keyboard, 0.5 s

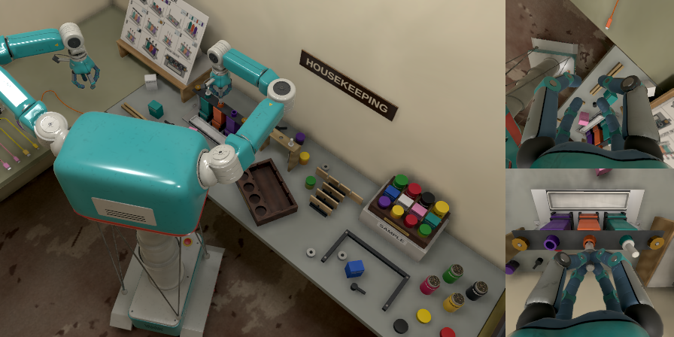R -72 1347 1260, -1 100 2, -7 -2 100, 4, tips 0 -8 123, 9 0 122, 0 10 123, -9 0 122. L -560 1275 1230, 1 100 -1, -67 1 75, 35, tips 0 24 123, 24 0 123, 0 -24 123, -24 0 123. Base. Camera 1545, 3 83 56, 100 -4 0

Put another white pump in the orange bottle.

R> f10 e1 x4 L> x1
